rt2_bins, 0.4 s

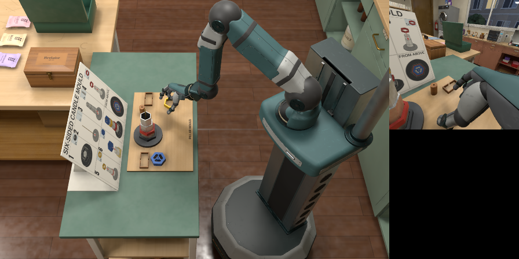R 343 -418 96, 56 -9 -83, -9 -99 4, 43, tips 15 7 124, 15 87 125, 6 43 74. Base. Camera 788 530 1418, -30 -48 -82, -86 51 2

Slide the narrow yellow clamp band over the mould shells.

0 91 98 111 138 156 126 136 128 128 128 128 128 128 128 128 128 128 128 128
